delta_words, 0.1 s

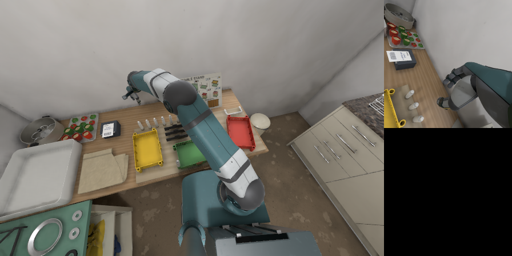R -346 606 591, 0 100 0, -68 0 73, 37, tips 15 21 124, 24 73 125, 6 73 125. Base. Head -4 58. Camera 938, 0 84 54, 100 0 0

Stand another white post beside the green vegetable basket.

R down 21 tipaway 0t500500500i500500500m500501500 B500500500
